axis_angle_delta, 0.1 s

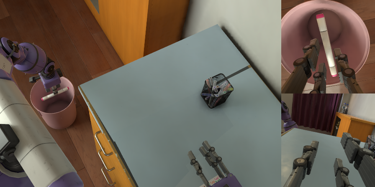R 611 -145 879, 0 100 0, 100 0 0, 38. L 333 589 330, 0 0 -100, 0 -100 0, 23. Camera 238 -331 1949, 26 38 -89, 87 -49 5

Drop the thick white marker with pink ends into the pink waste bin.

right position: 0.0 0.0 0.0; rotation: 0.31 0.14 -0.94 0.1
left position: 0.0 0.0 0.0; rotation: -0.93 0.31 0.21 0.1; gripper: 4.4
